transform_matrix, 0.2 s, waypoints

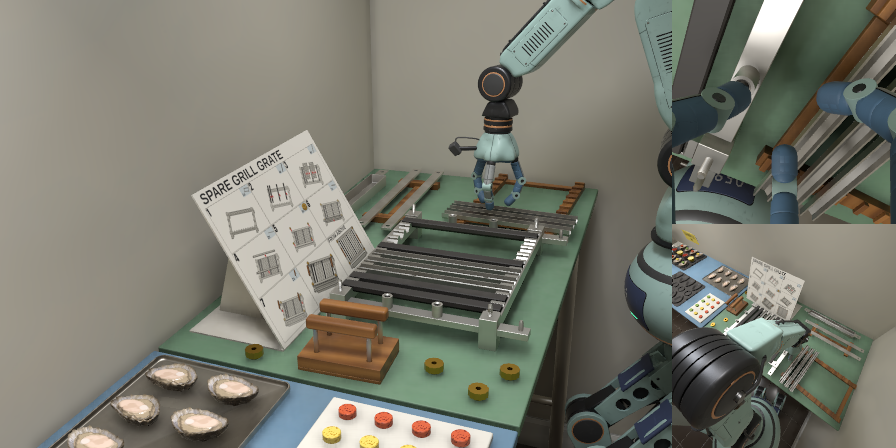R 330 -84 96, 2 8 -100, -32 -94 -8, 46, tips 0 -31 147, 27 16 146, -26 16 146. Base. Camera 424 1450 664, 15 -91 -38, -99 -15 -4
matrix: 0.947 -0.320 0.019 0.330 -0.321 -0.944 0.077 -0.084 -0.007 -0.079 -0.997 0.096; gripper: 0.046; thumb: 0.000 -0.031 0.147; index: 0.027 0.016 0.146; middle: -0.026 0.016 0.146
base: 0.000 0.000 0.000

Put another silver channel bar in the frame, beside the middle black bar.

matrix: 0.944 -0.329 0.015 0.307 -0.329 -0.942 0.058 -0.133 -0.006 -0.060 -0.998 0.096; gripper: 0.045; thumb: 0.000 -0.032 0.147
